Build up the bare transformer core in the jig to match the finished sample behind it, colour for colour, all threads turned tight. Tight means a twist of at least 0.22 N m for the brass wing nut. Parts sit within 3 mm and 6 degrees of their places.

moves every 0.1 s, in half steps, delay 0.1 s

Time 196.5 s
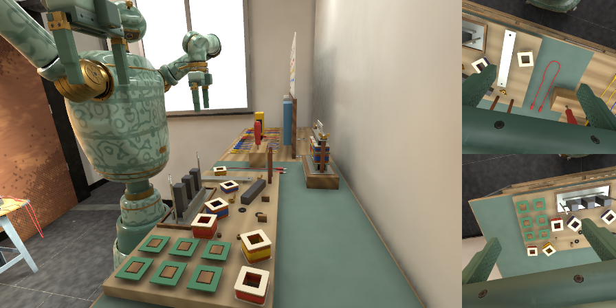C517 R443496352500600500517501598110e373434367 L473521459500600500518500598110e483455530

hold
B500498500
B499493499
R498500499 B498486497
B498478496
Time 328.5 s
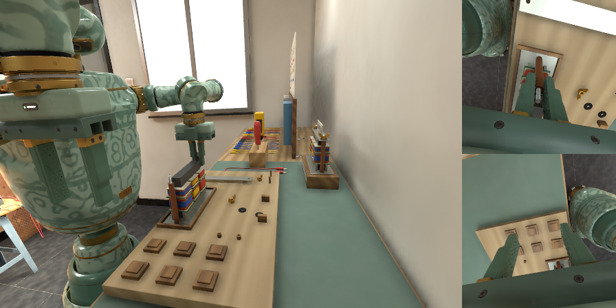C517 R452533309500600500403500524057e384490285 L472559413499600499597500476012e482504485

L500500500500500500511
hold
hold
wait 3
L498474499
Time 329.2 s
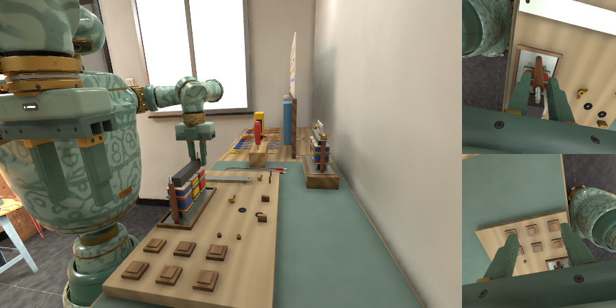C517 R452533309500600500403500524057e384490285 L472560413499600499597500476023e482504485

L499446502
L501428503500504500500
L506428506500514500506
L523460515502540501500
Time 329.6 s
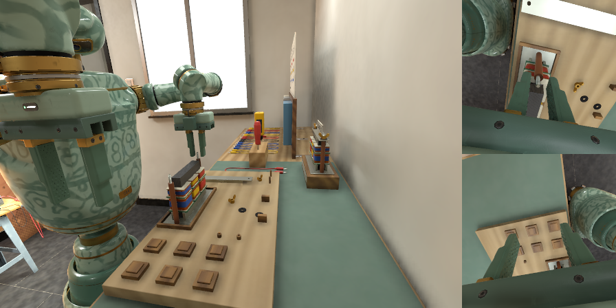C517 R451533309500600500403500524057e384490285 L472548413499600499596500473024e481494485

L539498525502564501513e503538521
L546522532500576500500e503560528
L547530533499580497509e500564529
L546534532501580498500e497566522
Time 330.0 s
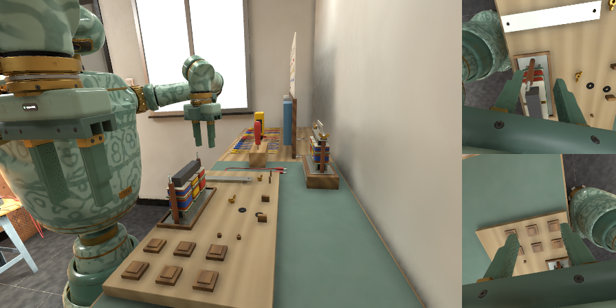C517 R452533309500600500403500524057e384490285 L481548419499600500573501432051e481505491

L545540530501580498500
L547546531499580497500
L549550532499578497500
L547560531499576497500
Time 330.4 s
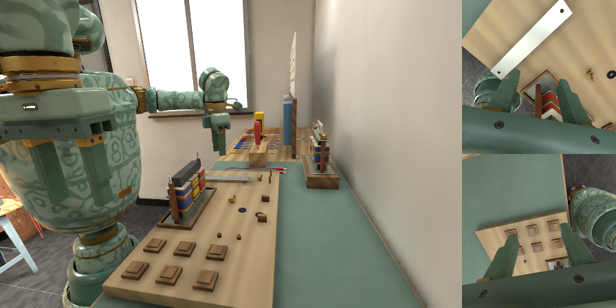C517 R452533309500600500403500524057e384490285 L489555424499600500528500404051e480516494

L542566527499570497500e478584507
L527562517501548498500e480572501
L512550508501522498500e484550499
L502528501e491526499
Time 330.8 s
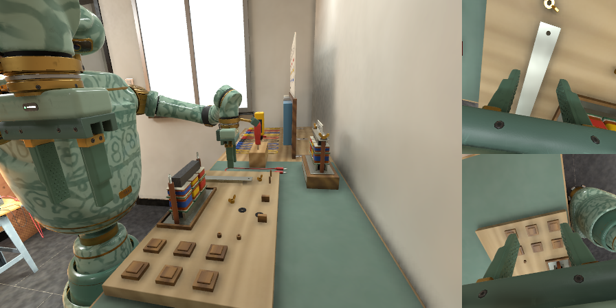C517 R452533309500600500403500524057e384490285 L498569430499600500480500402051e476532496

hold
hold
hold
L500518500
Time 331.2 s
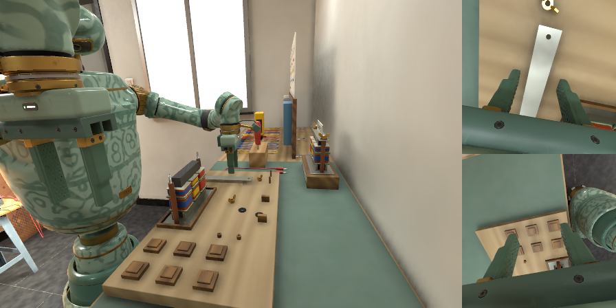C517 R452533309500600500403500524057e384490285 L498572430500600500477500403051e475536496

L500536500498502499500
L500540500
L500534500
L498526499
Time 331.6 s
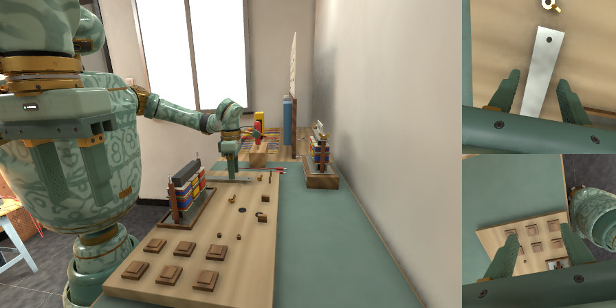C517 R452533309500600500403500524057e384490285 L499579430500600500476500403051e472542495

L500516500
L500506500
hold
L499500502
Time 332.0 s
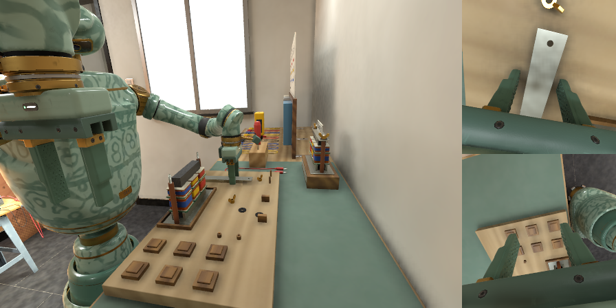C517 R452533309500600500403500524057e384490285 L498583430500600500476500403051e472543495

L499500502500500500472
hold
hold
hold
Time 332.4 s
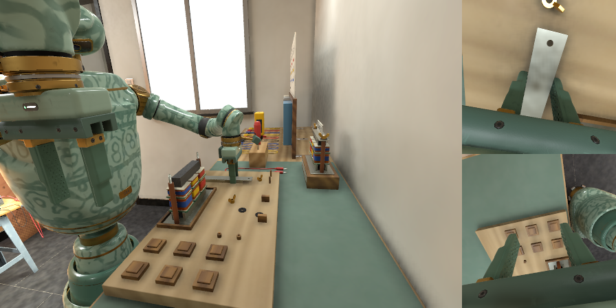C517 R452533309500600500403500524057e384490285 L498583430500600500476500403032e472544495

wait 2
L500486500
L500472500
L497450501
L497430501
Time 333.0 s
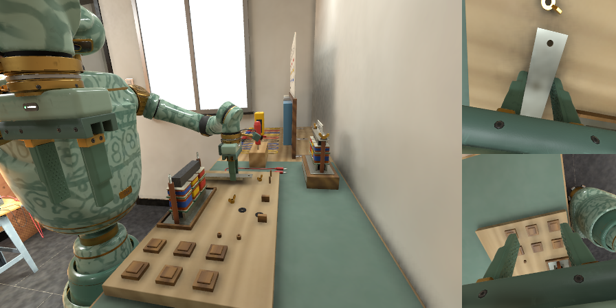C517 R452533309500600500403500524057e384490285 L499579430500600500476500403032e473542496

L497416501e523438501
L497410501502498501500e523432498
L495406497502494501500
L489408491500484500500
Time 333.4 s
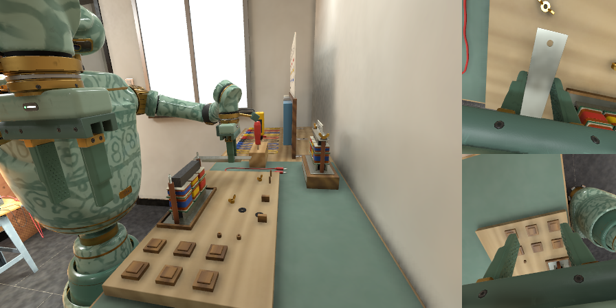C517 R452533309500600500403500524057e384490285 L498561430501600500478500403032e477529496

L477418473499460502500
L465432458499436502500
L460450452499426502500
L458466451499422502500
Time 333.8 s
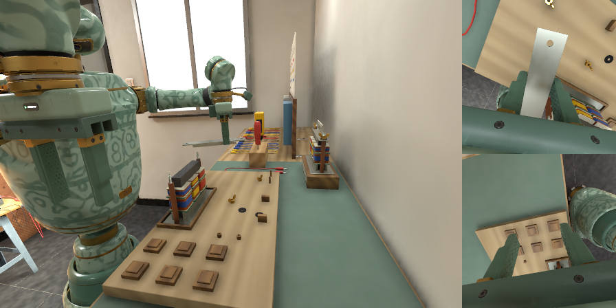C517 R452533309500600500403500524057e384490285 L493545423501600500513500401032e481510493

L458478451499422502500e504452462
L458484451499422502500
L458490451499424502500
L460496452499424502500
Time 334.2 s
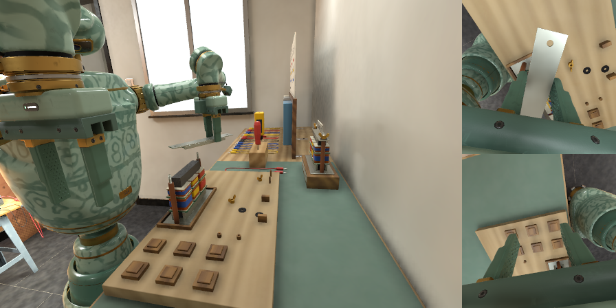C517 R452533309500600500403500524057e385490285 L483541411501600500572500430032e481496483

L461504453499426502500
L464512457498430499500
L475522469498452499500
L487528484499476502500
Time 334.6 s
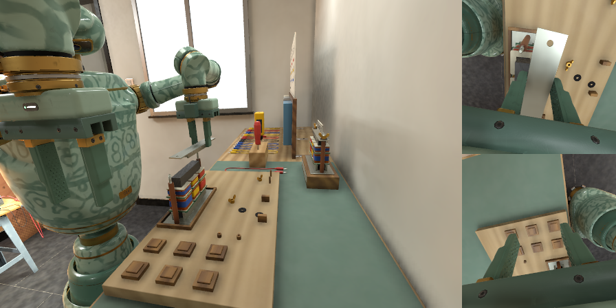C517 R452533309500600500403500524057e384490285 L476543403501600501595499469032e480490476

L494520494499490502500
hold
hold
hold
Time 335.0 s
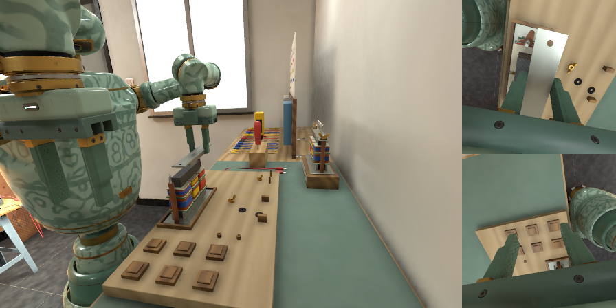C517 R452533309500600500403500524057e384490285 L475547402501600501597499476032e481491473

L484502499e501506498
L470508495e501508491
L467510493502500501500
L473510494
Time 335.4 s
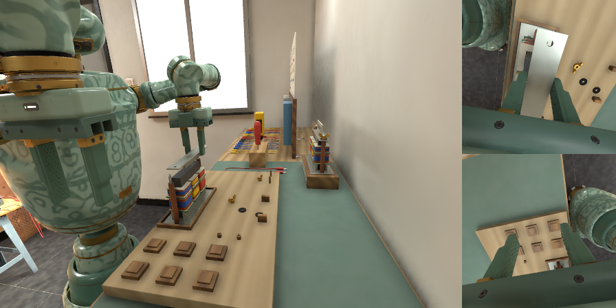C517 R452533309500600500403500524057e384490285 L471548401501600501597499476032e481492473

L485506497
hold
L499498502
hold
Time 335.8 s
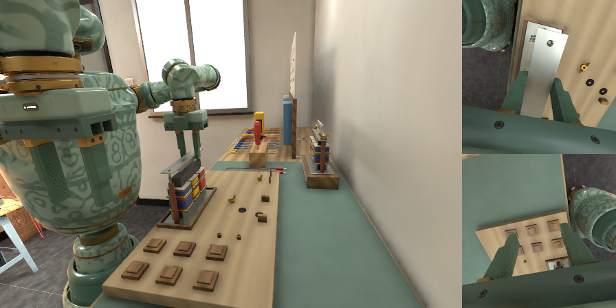C517 R452533309500600500403500524057e384490285 L469549400500600501597500476032e481492471

hold
L497502501
L497508501
L500510500
L500510500
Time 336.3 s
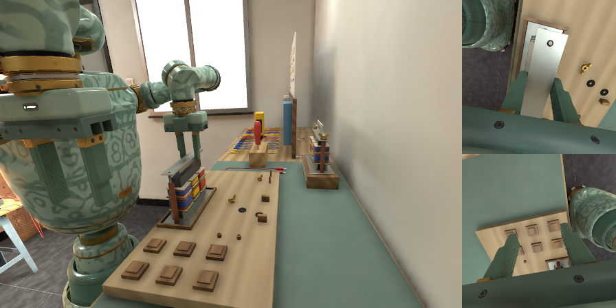C517 R452533309500600500403500524057e384490285 L468551400500600501597500476032e481493471

L500508500
L499508502
L497508501
L497510501
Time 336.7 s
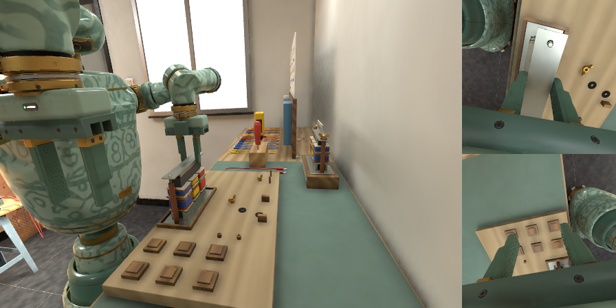C517 R452533309500600500403500524057e384490285 L469553400500600501597500476032e481495471

L500510500
L500514500
L500498500
hold
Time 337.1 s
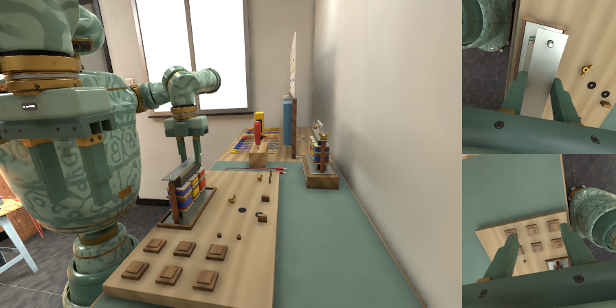C517 R451533309500600500403500524057e384490285 L469553400501600501597500476032e481495471

hold
L497498501
hold
hold
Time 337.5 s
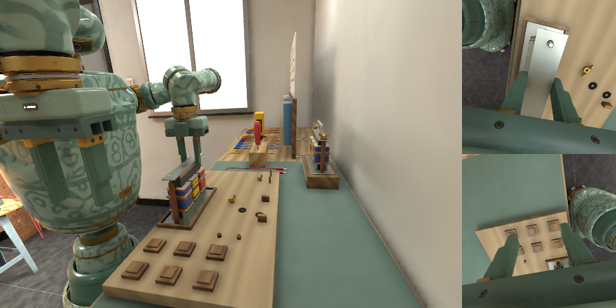C517 R452533309500600500403500524057e384490285 L469553400500600501597500476032e481495471

L500496500
L499490502
L498488499
L498490496
L496496495502502501500
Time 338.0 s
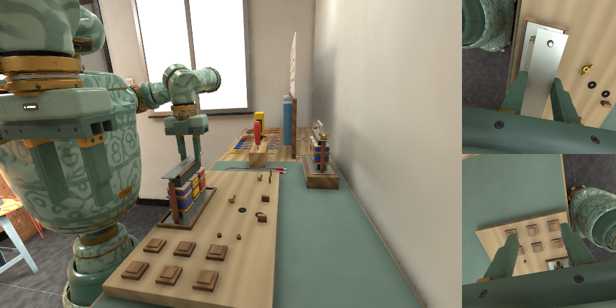C517 R452533309500600500403500524057e384490285 L469552400500600501597500476032e481493470

L498502496
L498506496500500500500
L498510496
L497510498
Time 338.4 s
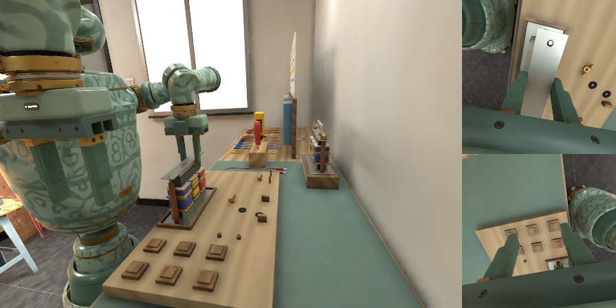C517 R452533309500600500403500524057e384490285 L469553400500600503597501476032e481494469

L497510498
L497510498
L497510498
L498510496
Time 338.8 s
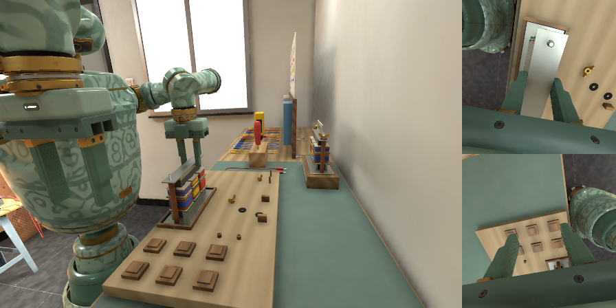C517 R452533309500600500403500524057e384490285 L469555400500600503597501476032e481495470

L498512496
L498498499500500500500
hold
hold
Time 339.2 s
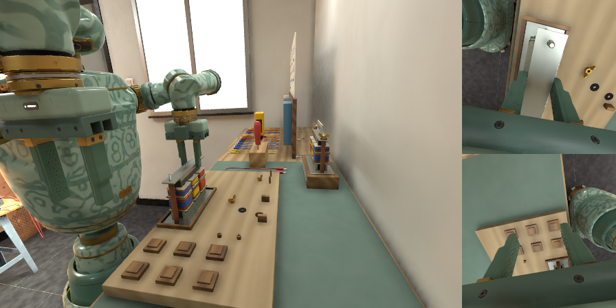C517 R452533309500600500403500524057e384490285 L469555400500600502597501476032e481496470

hold
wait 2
L497496498
L497484498
L497466498
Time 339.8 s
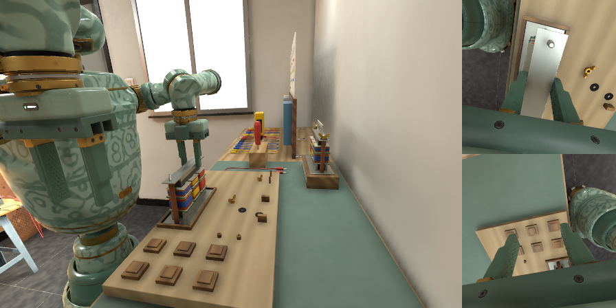C517 R452533309500600500403500524057e384490285 L469555400500600502597501476032e481496470

L497440498
L499424497
L513448502494500501500
L528486509490500501500
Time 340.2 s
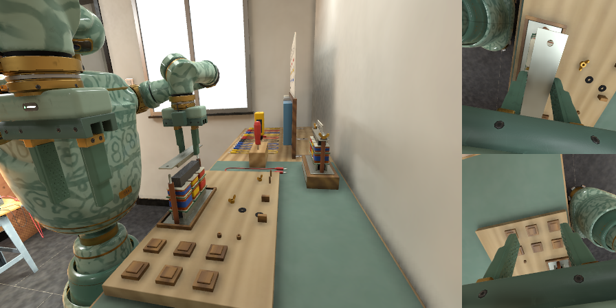C517 R452533309500600500403500524057e384490285 L469544399500600502597500476032e480488470

L531516511487500501500
L523530508490500501500
L512522503
hold
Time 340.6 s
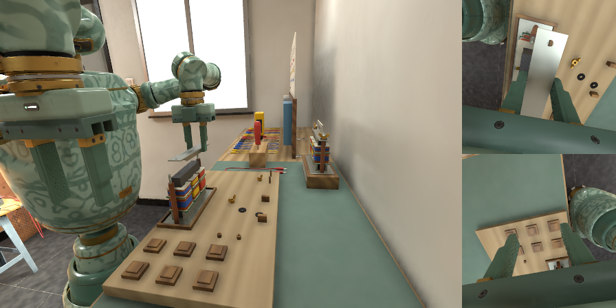C517 R452533309500600500403500524057e384490285 L474546401499600495597500476032e481492476

hold
L499498502
hold
hold
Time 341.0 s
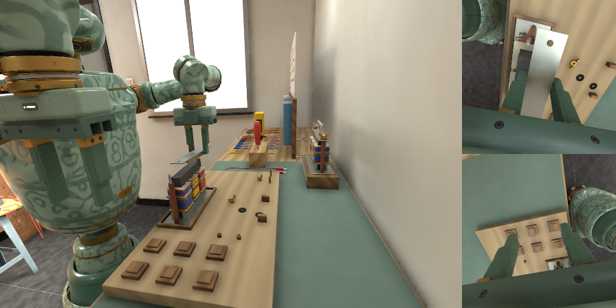C517 R452533309500600500403500524057e384490285 L475547401499600494597499476032e481493476

L485502497502500501500
L470506495504500501500
L468508494507500500500
L474508495
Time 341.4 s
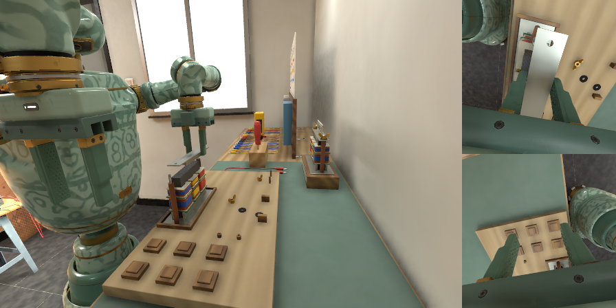C517 R452533309500600500403500524057e384490285 L472548401499600496597500476032e481493475

L487504498503500499500
hold
hold
hold
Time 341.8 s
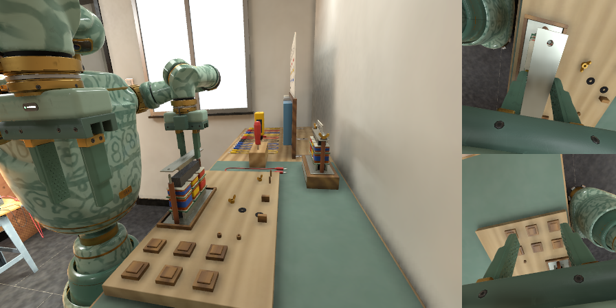C517 R452533309500600500403500524057e384490285 L469549400499600499597500476032e481492472

L497502501
L497506501
L498508499
L498508499
L499510502
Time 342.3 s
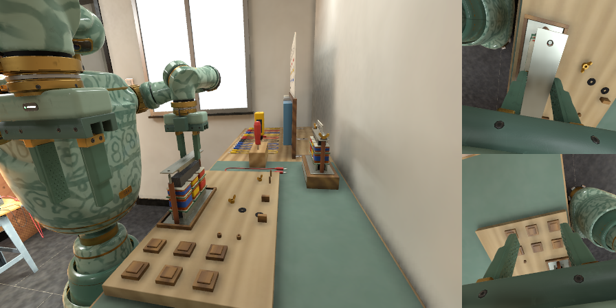C517 R452533309500600500403500524057e384490285 L469551400499600499597500476032e481493472

L499510502
L500508500
L498508499
L497508501
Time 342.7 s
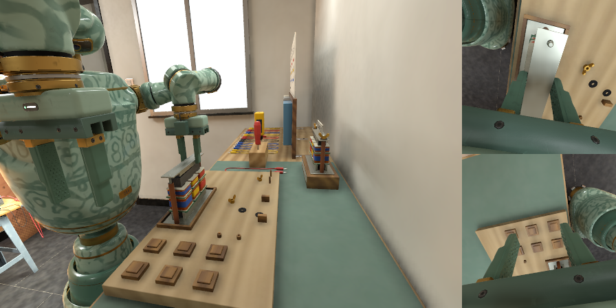C517 R452533309500600500403500524057e384490285 L469553400499600499597500476032e481495472

L499508502
L499510502
L499510502
L500506500
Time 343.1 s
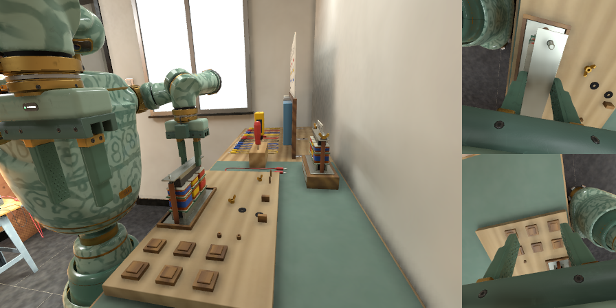C517 R452533309500600500403500524057e384490285 L469555400499600499597500476032e481496472

hold
hold
L500498500
hold
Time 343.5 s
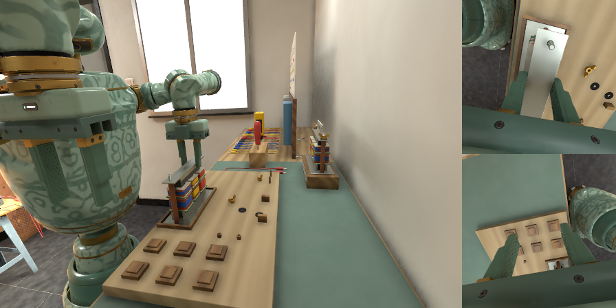C517 R451533309500600500403500524057e384490285 L469556400499600499597500476032e481496472

hold
hold
L499500502500500500510
hold
hold
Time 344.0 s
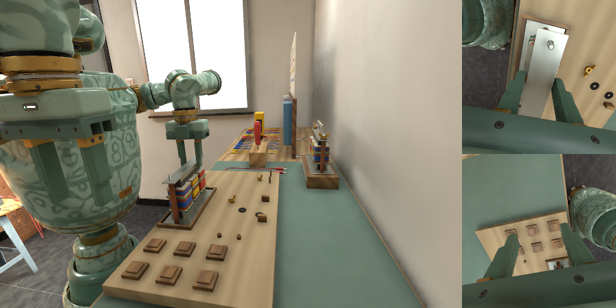C517 R452533309500600500403500524057e384490285 L469556400499600499597500476042e481496472

hold
R513506516 L498478499
R532514535500500500497 L499456504
R552524556 L507442529
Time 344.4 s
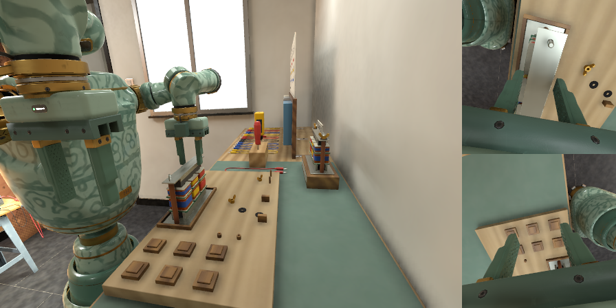C517 R454534311500600500403500524057e386489285 L469552400499600499597500476042e481495472

R567532570500500500492 L515436558500500500503
R576536578 L525440586
R578538582501500498493 L531448602500498500503
R578540582 L533456610
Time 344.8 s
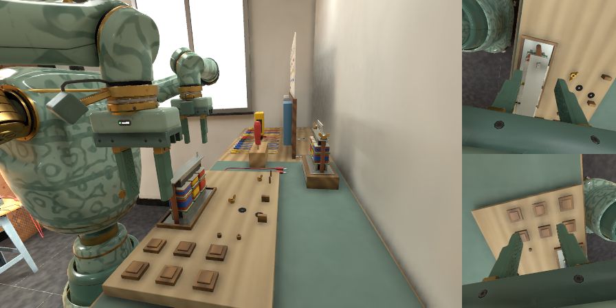C517 R469541326499600499403499524041e403486290 L473540414500600499597500476048e479487484

R578542582502500497496 L534460613
R578542582 L533466615
R578544582e587514569 L533470615
R578544582 L534476616
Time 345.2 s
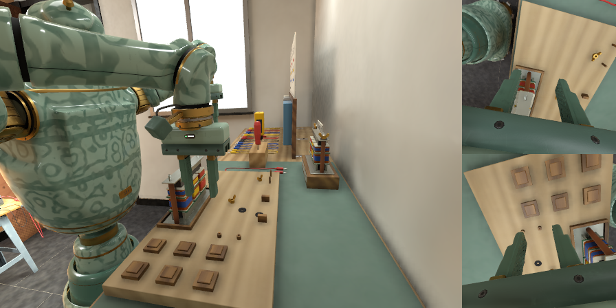C517 R486551344499600500403499524037e423488302 L480532438500600498597500477048e473485508

R579544580 L536480617503500499500
R577548579 L534490613
R576552578 L530502603
R572554573 L521518571
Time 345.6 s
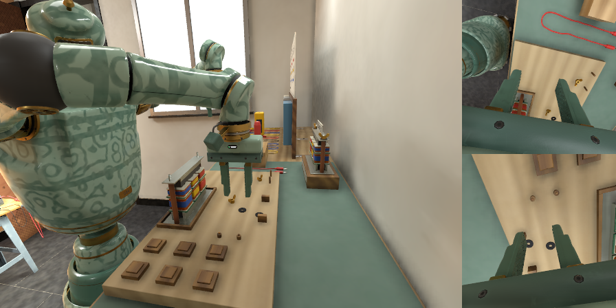C517 R502561361499600500403499524037e441494319 L488528462500600499597500476048e462488527

R564556563 L510528535
R541552539 L503522509
R520540518
R506520506
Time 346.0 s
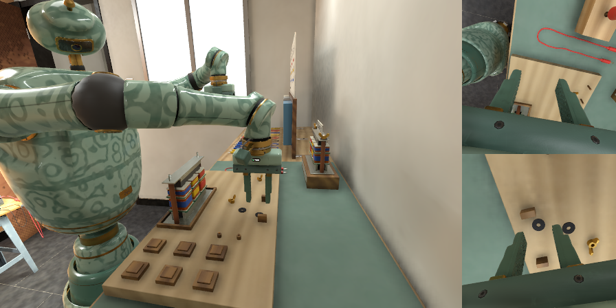C517 R514573372499600500403499524037e450505338 L490533469500600499597500477048e458493533

hold
R500500500
hold
R498500499
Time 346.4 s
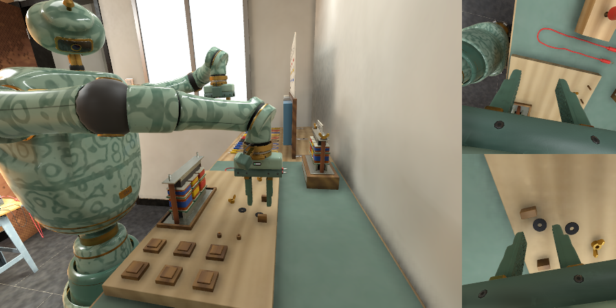C517 R514574372500600500403500524037e451506339 L490533469500600500597500477048e458493533

R498504499
R498508499
R497510501
R497510501
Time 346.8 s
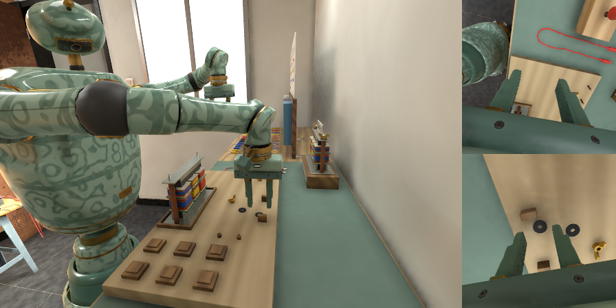C517 R514576372500600500403500524037e451507339 L490533469500600500597500477048e458493533

R498510499
R500510500
R499510502
R499510502
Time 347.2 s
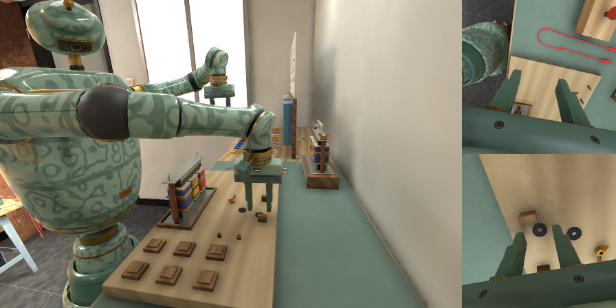C517 R514579372500600500403500524037e451509339 L490533469500600500597500477048e458493533

R498510499
R498510499
R498510499e501500503
R500510500
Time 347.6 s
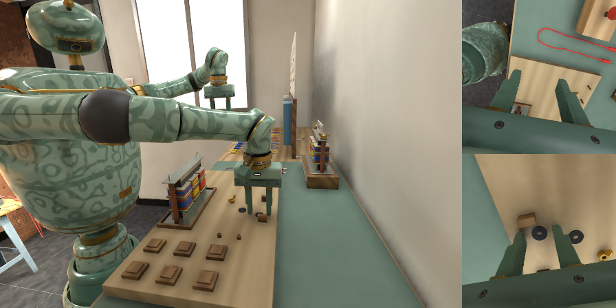C517 R514581372500600500403500524037e451510339 L490533469500600500597500477048e458493533

R500510500
R500510500
R500500500
hold
